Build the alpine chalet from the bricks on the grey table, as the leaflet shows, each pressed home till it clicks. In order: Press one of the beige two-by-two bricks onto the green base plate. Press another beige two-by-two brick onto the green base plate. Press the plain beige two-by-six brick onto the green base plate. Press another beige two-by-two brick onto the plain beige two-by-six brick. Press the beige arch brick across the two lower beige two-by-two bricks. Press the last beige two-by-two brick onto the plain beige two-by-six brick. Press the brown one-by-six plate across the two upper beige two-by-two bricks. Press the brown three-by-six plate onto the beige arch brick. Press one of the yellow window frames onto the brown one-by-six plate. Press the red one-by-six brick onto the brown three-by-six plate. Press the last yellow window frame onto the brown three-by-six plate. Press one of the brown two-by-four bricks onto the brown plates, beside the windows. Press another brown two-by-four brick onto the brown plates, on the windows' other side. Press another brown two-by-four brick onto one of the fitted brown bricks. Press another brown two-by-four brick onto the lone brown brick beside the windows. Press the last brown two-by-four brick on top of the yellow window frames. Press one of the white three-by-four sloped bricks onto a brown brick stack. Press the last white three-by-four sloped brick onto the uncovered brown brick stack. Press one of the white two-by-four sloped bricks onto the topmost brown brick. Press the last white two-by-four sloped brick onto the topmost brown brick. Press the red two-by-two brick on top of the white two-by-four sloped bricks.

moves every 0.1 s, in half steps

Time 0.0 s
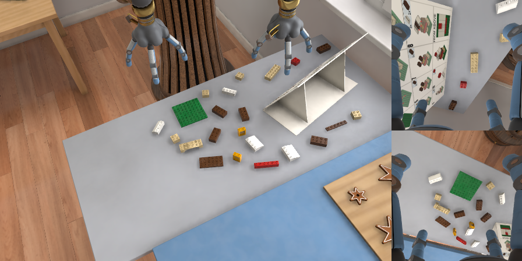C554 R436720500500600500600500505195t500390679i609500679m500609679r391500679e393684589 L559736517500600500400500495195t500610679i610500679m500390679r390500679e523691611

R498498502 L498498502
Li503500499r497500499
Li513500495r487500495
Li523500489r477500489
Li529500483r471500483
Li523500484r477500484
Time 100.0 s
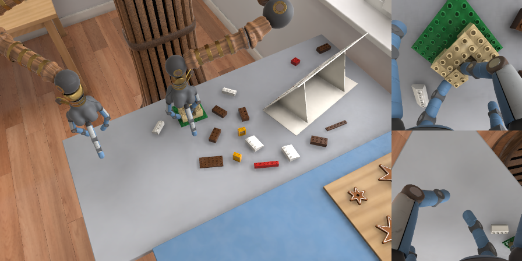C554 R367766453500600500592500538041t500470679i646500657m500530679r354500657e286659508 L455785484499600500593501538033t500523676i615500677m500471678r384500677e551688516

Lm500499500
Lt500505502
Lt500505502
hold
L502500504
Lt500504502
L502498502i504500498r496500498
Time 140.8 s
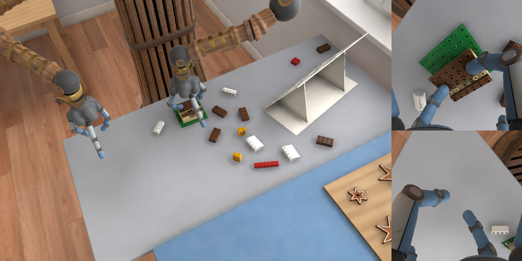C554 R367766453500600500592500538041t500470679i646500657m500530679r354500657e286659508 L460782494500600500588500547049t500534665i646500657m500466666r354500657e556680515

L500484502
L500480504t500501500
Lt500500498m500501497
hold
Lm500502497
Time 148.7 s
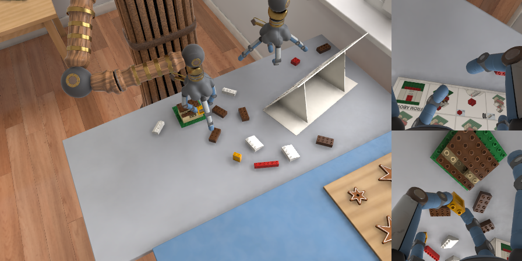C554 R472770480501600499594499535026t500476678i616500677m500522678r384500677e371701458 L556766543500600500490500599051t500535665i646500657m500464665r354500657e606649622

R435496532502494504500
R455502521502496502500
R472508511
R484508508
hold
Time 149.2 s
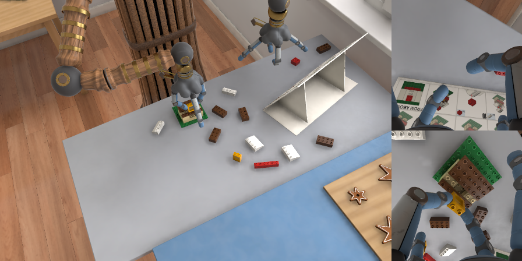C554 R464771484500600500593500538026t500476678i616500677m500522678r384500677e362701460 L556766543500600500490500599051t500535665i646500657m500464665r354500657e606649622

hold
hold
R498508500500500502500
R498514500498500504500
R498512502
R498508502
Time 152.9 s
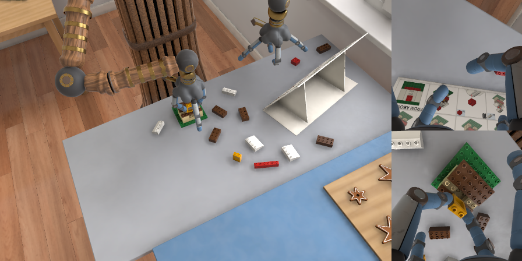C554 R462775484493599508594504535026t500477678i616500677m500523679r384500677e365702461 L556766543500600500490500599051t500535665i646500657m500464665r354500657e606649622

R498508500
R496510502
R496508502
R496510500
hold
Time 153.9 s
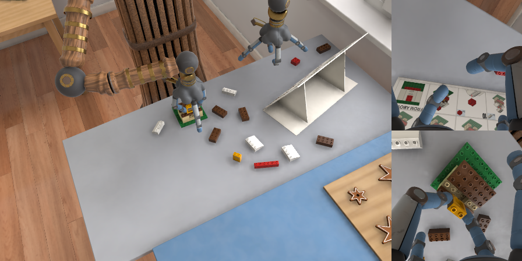C554 R462776484493599509594504535026t500476678i616500677m500522678r384500677e365703461 L556766543500600500490500599051t500535665i646500657m500464665r354500657e606649622

R498496500
hold
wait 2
Lt500503503m500497502
Lt500516510m500481511
Lt500546517m500461516
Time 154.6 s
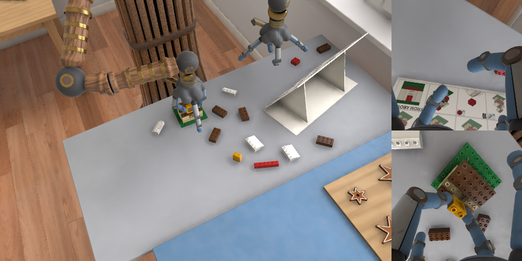C554 R462776484493599509594504535026t500476678i616500677m500522678r384500677e365703461 L556766543500600500490500599062t500541669i646500657m500459669r354500657e606649622

Lt500559512m500437511
Lt500553502
Lm500465497
Lt500513497
Lt500506499
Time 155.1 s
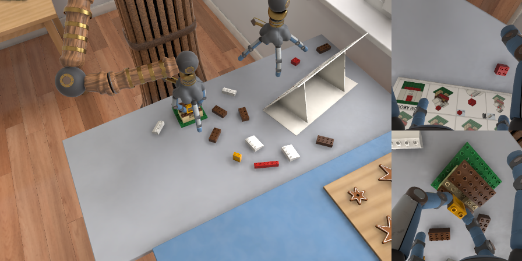C554 R462776484493599509594504535026t500476678i616500677m500522678r384500677e365703461 L556766543500600500490500599195t500608679i646500657m500393680r354500657e606649622

Rt500510495m501488494
hold
Lt500499500
Rt500505498m500494497 Lt500490500m500505500
Rt500499500m499500500 L498496500t500487500m500511500
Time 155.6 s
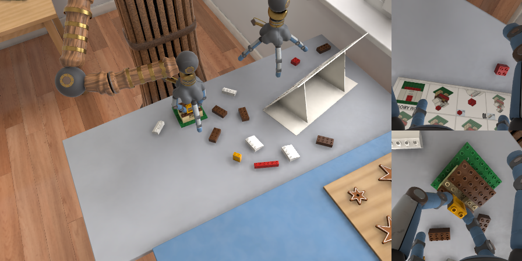C554 R462776484493599509594504535027t500476678i616500677m500522678r384500677e365703461 L556766543500600500490500599195t500608679i646500657m500392679r354500657e606649622

Rm499501500 Lt500489500m500511500
R498498502t500498500m500501500 L498496502t500492500m500510500
R498496502t500498500m500502500 L498494502t500494500m500510500
Rt500497500m500502500 Lt500495500m500510500
Rt500497500i502500499m500504500r498500499 L496496500t500495500m500510500
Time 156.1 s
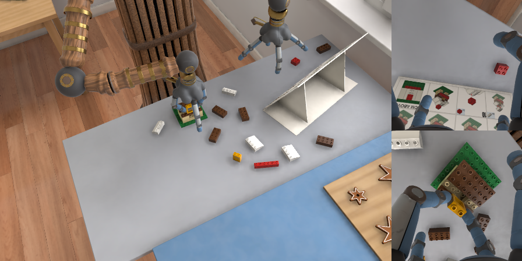C554 R462775484493599509594504535033t500472678i616500677m500525678r384500677e365703461 L557765543500600500490500599163t500592679i646500657m500410679r354500657e606648622

R498496500i516500492m500505500r484500491 L496496500t500493500m500510500
R498492500i520500489r480500488 L492498498t500493500m500510500
R498484500i517500490m500503500r481500488 L482506491t500492500m500511500
R494472498i510500492r486500490 L465508479t500492500m500511500e505524458
R490456492i507500494r490500492 L443504464t500492500m500511500
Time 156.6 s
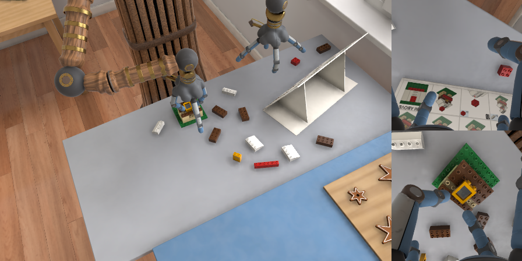C554 R462772484493599508594504535040t500470678i637500666m500530678r362500664e364702460 L553766541500600500490500599136t500581679i646500657m500426679r354500657e607651618

R477456475500500498500t500499501i506500495r492500494 L421502452t500493500m500511500
R459472455498500498500 L408502441t500492500m500512500
R444486436i505500496 L402502435t500492500m500512500e489564384
R432496424498500498500i505500496 L402500431t500490500m500513500e480560375
R426498416i505500496 L404502427t500488500m500513500e472556375
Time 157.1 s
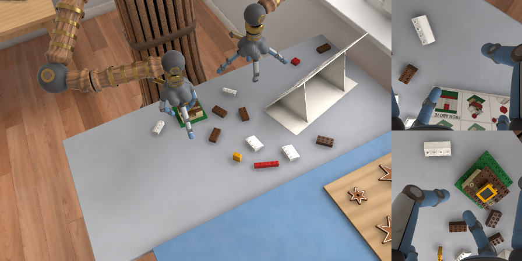C554 R451765470494600507594503535041t500469679i641500662m500530678r354500658e351694460 L529767524500600500489500599105t500568679i646500657m500443679r354500657e604667590

R424498414496500498500i505500496 L408502425t500488500m500513500e463552379
R424498414496500498500i503500497 L414502420t500488500m500513500e457546383
R426498414496502498500 L422502414t500487499m500514499e451538387
R426498414496502498500 L433502406t500487499m500514499e449530395
R426498414496500498500i501500499 L445502398498502502500t500487500m500513500e449518403
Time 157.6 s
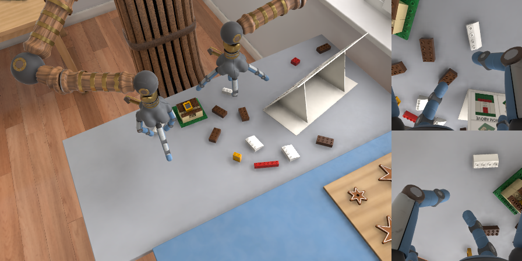C554 R431765446496600505594502534041t500469679i645500658m500530678r354500658e332685464 L507768501501600501490499599065t500548679i646500657m500464679r354500657e592679558

R426498414496500496500 L463504393t500489500m500512500
R426496414496500498500e458470515 L483506389498502500500t500489500m500506500
R428496418496500498500e468470509 L503508388t500488500m500505499
R434496422494500498500 L523512389t500488500
R442498432 L539514391496502502500t500498499i499500501m500507498r501500501e473492459
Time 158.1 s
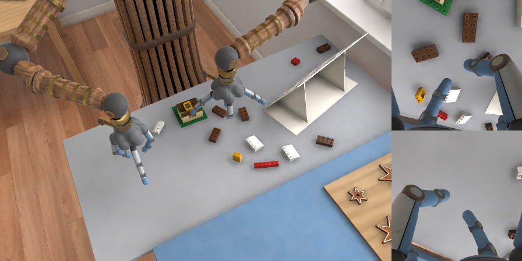C554 R411765422499600502594500535041t500469679i646500658m500530678r354500658e320678469 L504770470501600502491498600034t500529679i646500657m500475679r354500657e580680537

R453498447 L549514395t500491495i496500504m500518491r505500504e477488463
R467500463 L559512400496502500500t500498500i500500501m499500500r499500500e475490463
R479502477496500498500 L567512402t500491497i497500503m500508496r503500502e475492465
R488500488 L573512404496502500500t500487494i495500504m500514491r506500505e473492465
L575512408t500501502i501500499m500493503r498500498e469494463
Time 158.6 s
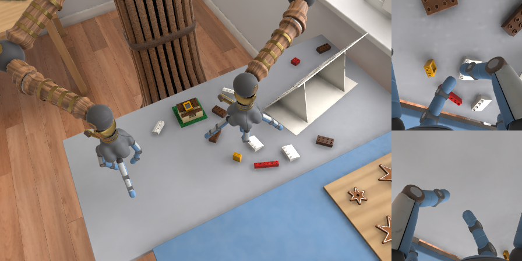C554 R402766412501600500594499535041t500469679i646500658m500530678r354500658e317676470 L518774442500600501493499600009t500518674i641500662m500489672r358500661e573677527

L575512412t500502502i503500497m500497502r499500499e463494461
L574512418496502498500t500508505i508500493m500485508r495500496
L566514432t500504502i505500496
L551522449496502498500i505500496m500493503
L535524469
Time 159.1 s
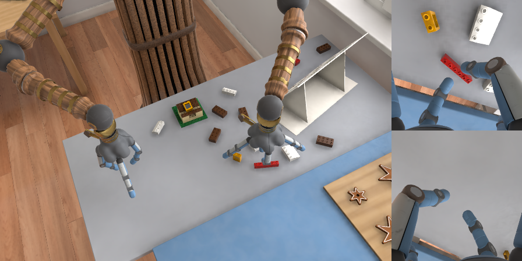C554 R402766412500600500594500535041t500469679i646500658m500530678r354500658e317676470 L534779422499600501494499600027t500524679i645500658m500477678r354500658e562677517

L520522489
L510514498
hold
hold
hold
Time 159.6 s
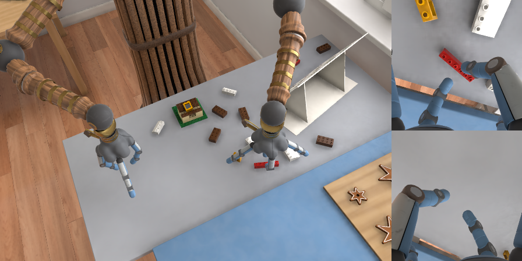C554 R402766412500600500594500535041t500469679i646500658m500530678r354500658e317676471 L537783419500600500495500600028t500524679i644500659m500476679r354500658e560679517

hold
hold
hold
R504498504 L504498504
hold
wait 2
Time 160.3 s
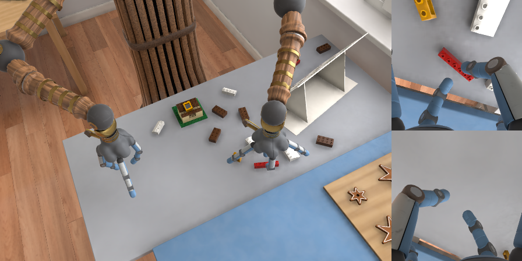C554 R403766412500600500594500535041t500469679i646500658m500530678r354500658e318676470 L537783420500600500495500600028t500524679i644500659m500476679r354500658e560679517

L502506506
L502514506
L502524506
L500530504e478512489
L500526504e478510485
